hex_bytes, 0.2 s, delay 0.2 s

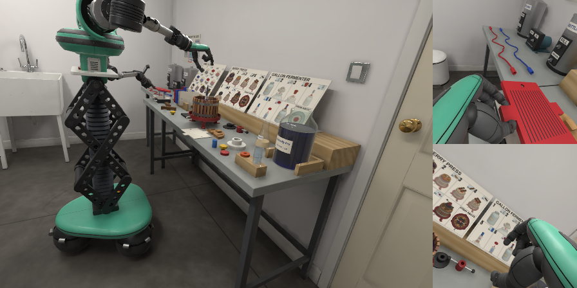R -46 37 1203, 44 86 25, 75 -51 42, 32, tips 15 14 124, 15 79 125, 6 44 74, -10 40 66, -22 39 59. L -516 284 2005, 66 65 38, 50 -1 -86, 14, tips 15 -26 124, 15 -64 126, 7 -45 63, -10 -43 56, -22 -42 50. Base. Camera 1184, 4 35 94, 99 -10 0

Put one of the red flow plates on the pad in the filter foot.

800800800800800800A9E8008008008008008008008008008008008008008008007F8803809800800800FFF800800800800800800800800800800800800800800800800800800
